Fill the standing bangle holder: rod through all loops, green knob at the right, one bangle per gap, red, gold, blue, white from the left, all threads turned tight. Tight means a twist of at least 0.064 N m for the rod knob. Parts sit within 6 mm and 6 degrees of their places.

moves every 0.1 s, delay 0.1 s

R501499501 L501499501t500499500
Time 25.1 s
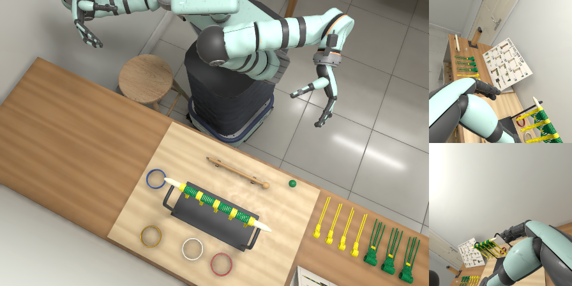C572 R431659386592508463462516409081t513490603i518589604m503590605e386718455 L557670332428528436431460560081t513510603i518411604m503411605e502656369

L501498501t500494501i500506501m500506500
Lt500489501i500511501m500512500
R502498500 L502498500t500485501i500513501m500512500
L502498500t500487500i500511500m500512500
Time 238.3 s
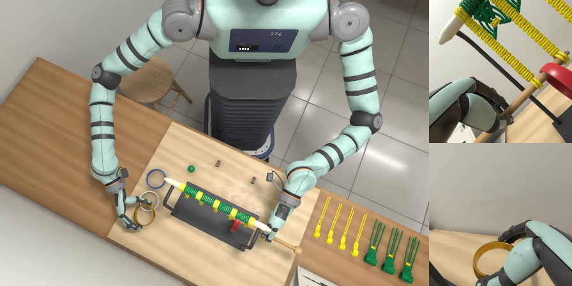C572 R442750278582549470464505407065t513501604i517578605m503579605e414714382 L539736261475583450537556574007t513469604i518450606m504449605e618718344

R505491538503509484500
R509492536503509484500
R514492533503509484500t499511500m501495500
R520494531504509485500
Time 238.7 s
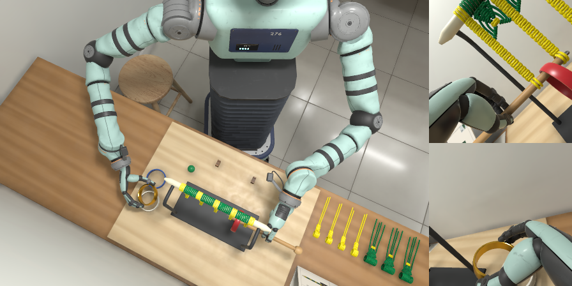C572 R445747293586531460453519414065t513501604i517578605m503579605e407710400 L539736261475583450537556574007t513469604i518450606m504449605e618718344

R525495529504509485500
R528496528503509485500e496490511
R530496527503509485500e499497510
R530495527503509485500t502511501e501502510
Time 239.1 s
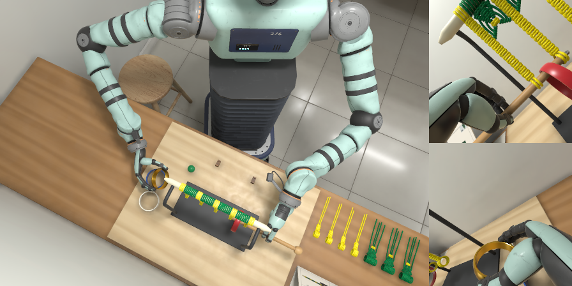C572 R456745306584514448447535423066t511500604i517578606m504579605e404702407 L539737260475583450537556574007t513469604i518450606m504449605e618718344

R530495524503509485500
R531496519503509485500
R532497510503509485500
R533497500503509485500
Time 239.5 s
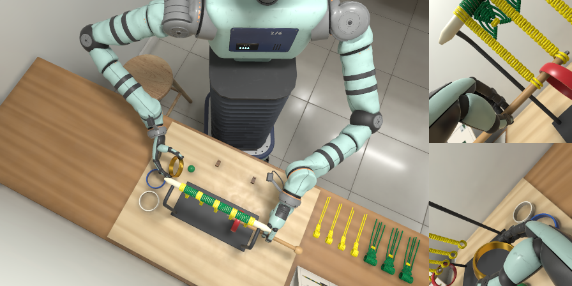C572 R469743315577498437446552433066t513500604i517578606m504579605e405705410 L539736261475583450537556574007t513469604i518450606m504449605e618718344

R533497492503509485500
R534497485503509485500
R534497482504510485500
R534496482504510485500
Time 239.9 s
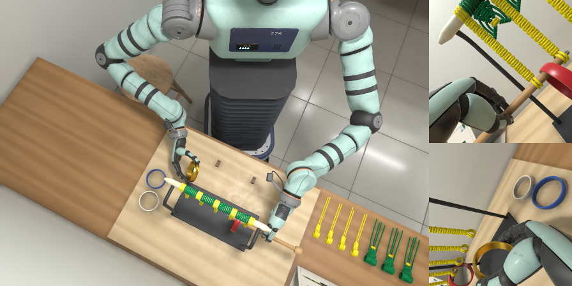C572 R483742309565485426451567444066t513500604i517578606m504579605e412720404 L539737260475583450537556574007t513469604i518450606m504449605e618718344

R535496482504509486500
R535496482503509486500
R535496482503509485500
R535496481504510485500
